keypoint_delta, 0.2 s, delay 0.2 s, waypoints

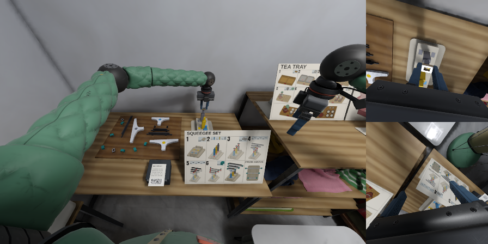R 417 315 333, -1 100 0, -66 0 -75, 110. L 148 521 712, 0 100 0, 100 0 -2, 27. Base. Camera 699, 0 68 73, 100 0 0

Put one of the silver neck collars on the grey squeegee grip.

R501501501499499500501499498 L500505502473499500526499499 B500500500
